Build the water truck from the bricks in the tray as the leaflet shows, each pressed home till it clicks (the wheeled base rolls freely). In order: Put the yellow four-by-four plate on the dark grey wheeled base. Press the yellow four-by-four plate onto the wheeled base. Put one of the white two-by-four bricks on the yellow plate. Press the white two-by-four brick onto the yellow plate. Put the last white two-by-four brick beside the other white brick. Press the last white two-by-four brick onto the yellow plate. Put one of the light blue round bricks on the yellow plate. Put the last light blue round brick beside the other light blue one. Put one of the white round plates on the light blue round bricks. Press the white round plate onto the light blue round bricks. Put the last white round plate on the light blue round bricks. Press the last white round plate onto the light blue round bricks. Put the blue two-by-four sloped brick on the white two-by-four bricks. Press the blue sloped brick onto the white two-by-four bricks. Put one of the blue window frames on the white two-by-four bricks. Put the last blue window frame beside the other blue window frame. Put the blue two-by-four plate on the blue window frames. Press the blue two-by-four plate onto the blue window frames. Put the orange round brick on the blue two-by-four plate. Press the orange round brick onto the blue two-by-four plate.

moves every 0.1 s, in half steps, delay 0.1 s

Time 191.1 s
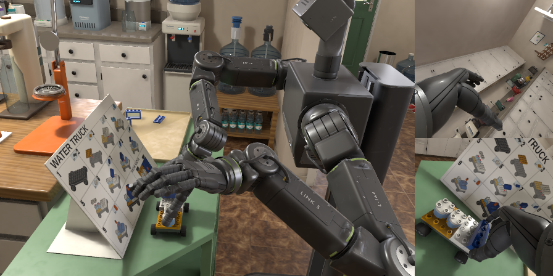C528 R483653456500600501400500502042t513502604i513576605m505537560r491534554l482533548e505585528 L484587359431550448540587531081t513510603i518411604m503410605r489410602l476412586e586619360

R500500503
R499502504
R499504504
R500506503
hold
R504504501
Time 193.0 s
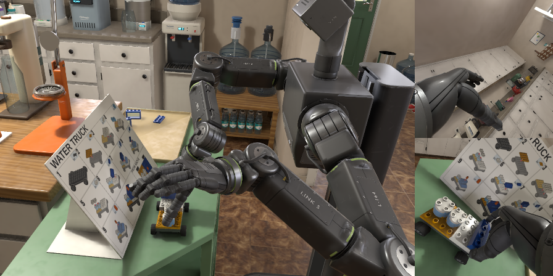C528 R483654457500600501400500502042t513502604i512577605m505537560r491534554l482533548e505586529 L484587359431550448540587531081t513510603i518411604m503410605r489410602l476412586e586619360

Rt500501500i500499500
Rt501500500i500500501
Rt500499500i500501500
Rt500498500i500502500
Rt500497500i500502499
Rt500497500i500503500
Rt500496500i500503500m500500501r500500501l500500501
hold
Rm500500502
Rr500500501l500500501
R502492501
R502480504500502500500
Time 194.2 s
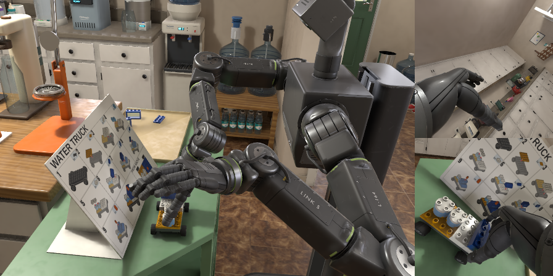C528 R483654457500600501400500502050t513497604i512582605m505537562r491534555l482533549e505586529 L484587359431550448540587531081t513510603i518411604m503410605r489410602l476412586e586619360

R502468504
R501460506e502472507
R502464504497500500500e502474507
Re502480504
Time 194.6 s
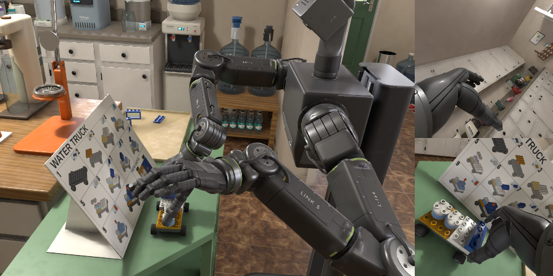C528 R483650457500600501400500502050t513497604i512582605m505537562r492534555l482533550e505584529 L484587359431550448540587531081t513510603i518411604m503410605r489410602l476412586e586619360

R502488504
hold
Rt500507500i500493500
Rt500512500i500488500
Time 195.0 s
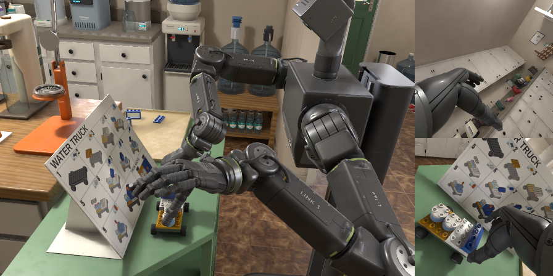C528 R483648457500600500400500502050t513497604i512582605m505537562r492534555l482533550e505581530 L484587359431550448540587531081t513510603i518411604m503410605r489410602l476412586e586619360

Rt500513500i500487500
Rt500512500i500488500
Rt500511500i500488500
Rt500510500i500488500
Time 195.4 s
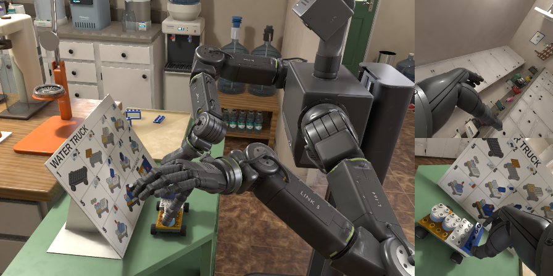C528 R483648457500600500400500502032t513508604i512569605m505537562r492534555l482533550e505581530 L484587359431550448540587531081t513510603i518411604m503410605r489410602l476412586e586619360

Rt500508500i500495500
Rt500501500i500498500
Rt501508498i502489497m500500499r500500499l500500499
Rt500501500i500498500m500499500r500500501l501500500
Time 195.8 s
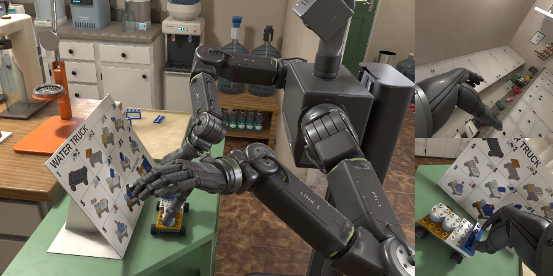C528 R483648457500600500400500502016t513520604i512559605m505537562r492534555l482533550e505581530 L484587359431550448540587531081t513510603i518411604m503410605r489410602l476412586e586619360

Rt500506499i500495499m500500499r501500500
Rt501517495i502486495m500500498r500500498l500501499
Rt499500500i500500501m500501500r499500500l500500501
Ri499506502m500500501r500500501l500500501
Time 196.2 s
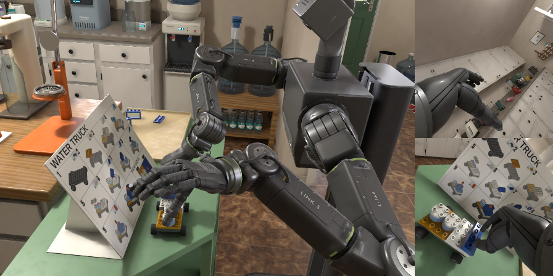C528 R483648457500600500400500502004t513527603i513550604m505536561r492534555l482533550e505581530 L484587359431550448540587531081t513510603i518411604m503410605r489410602l476412586e586619360

R502502501
R502508501
R502512501
R502516501
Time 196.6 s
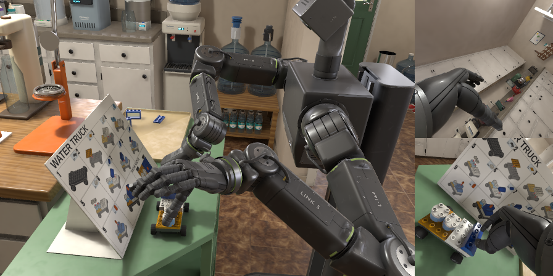C528 R483648457500600500400500502010t512523604i513556606m505536562r492534556l482533550e505582530 L484587359431550448540587531081t513510603i518411604m503410605r489410602l476412586e586619360

R502516501t501500501
R503518502e498518499
R503522502e498524496
R502528504
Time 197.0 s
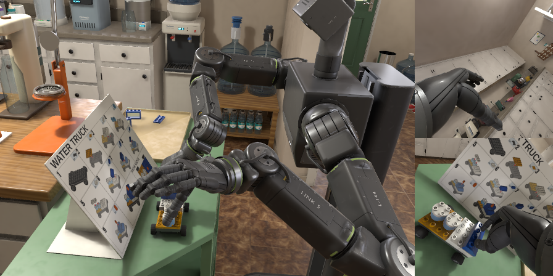C528 R483650457500600500400500502011t512523604i513556605m505536562r492534556l482533550e505583530 L484587359431550448540587531081t513510603i518411604m503410605r489410602l476412586e586619360

R500528503t501499500
hold
R500528503
hold
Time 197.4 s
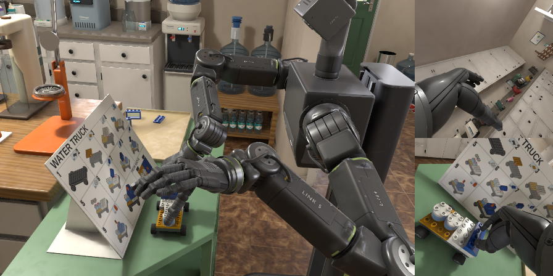C528 R483650457499600499400499502011t512523604i513556605m505536562r492534556l482533550e505584530 L485587359431550448539587530081t513510603i518411604m503410605r489410602l476412586e586619360

R502520504t501496500i500503500
R502508504t501496501i500504500
R502492504t501491501i500509501e501490498
R500472503t501488501i500511501e504472495
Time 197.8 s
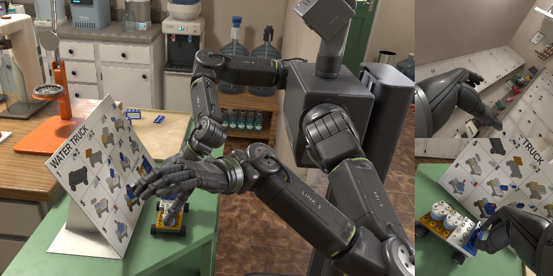C528 R483651457500600499400500502011t512523604i513556604m505536562r492534556l482533550e505585530 L485587359431550448540587531081t513510603i518411604m503410605r489410602l476412586e586619360

R502458501t501487501i500511501e505462496
R504452501t500496500i500503500e506460499
R506462502t500502500i500498500
R503476502t499504500
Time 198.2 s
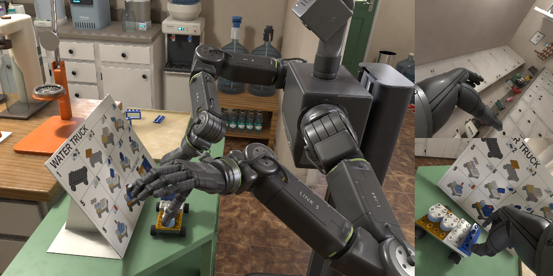C528 R483646457500600500400500502028t513511605i513567606m505536562r492534556l482533550e505580530 L484587359431550448540587531081t513510603i518411604m503410605r489410602l476412586e586619360

hold
R500494503i500499500
hold
R503496502
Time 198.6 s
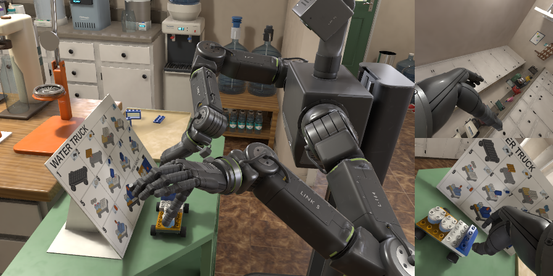C528 R483643457500600500400500502023t513515605i513564606m505536562r492534556l482533550e506578530 L484587359431550448540587531081t513510603i518411604m503410605r489410602l476412586e586619360

hold
hold
hold
B500498504
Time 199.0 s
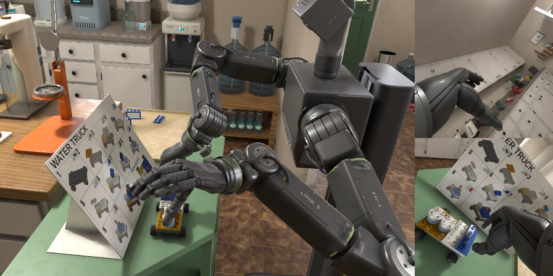C528 R483643457500600500400500502023t513515605i513564606m505536562r492534556l482533550e506578530 L484587359431550448540587531081t513510603i518411604m503410605r489410602l476412586e586619360

B499493518
B497485535
B496479550
B496475558
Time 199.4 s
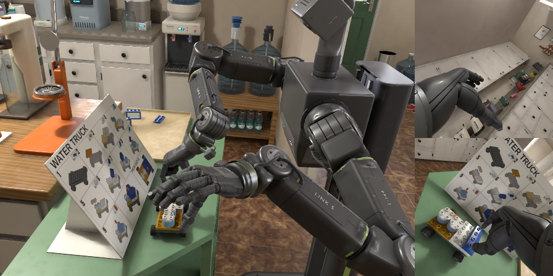C528 R486643453501600500400501495023t513515605i513564606m505536562r492534556l482533550e504578529 L494587355435550443538586534081t513510603i518411604m503410605r489410602l476412586e593619363

B496474560
B497477555
B498482543
B498489526
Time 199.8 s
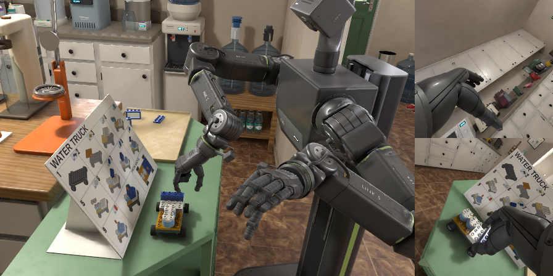C528 R494643447500600500402500480023t513515605i513564606m505536562r492534556l482533550e499578523 L518586351445550433532587539081t513510603i518411604m503410605r489410602l476412586e616619375

hold
hold
hold
hold
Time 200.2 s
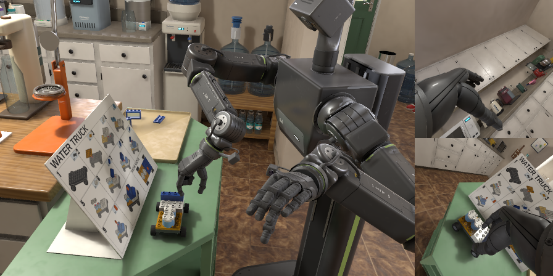C528 R496643444500600500403500475023t513515605i513564606m505536562r492534556l482533550e498578521 L524587350448550431530586540081t513510603i518411604m503410605r489410602l476412586e622619379

hold
hold
hold
hold
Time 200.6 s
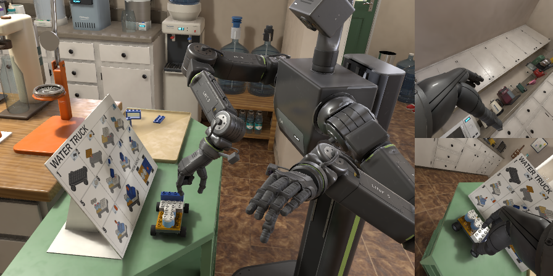C528 R496643444500600500403500475023t513515605i513564606m505536562r492534556l482533550e498578521 L524587350448550431530587540081t513510603i518411604m503410605r489410602l476412586e621619379

R499490512t500499500i500501500e502478507
R495480526t500493500i500506500e504458518
R487478556t500488500i500512500e504436538
R480484583500502500500t500483500i500516500e505424559
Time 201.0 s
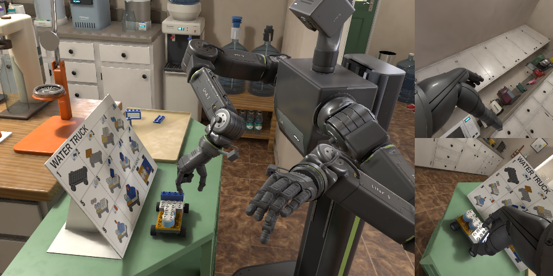C528 R495641446500600500403500475028t513512605i513567606m505536562r492534556l482533550e498575522 L524587350448550431530587540081t513510603i518411604m503410605r489410602l476412586e621619379

R470490611i500513500e502428582
R465498632500504500500e498446604
R463500643501506498500e495466625
R461504649e498484634
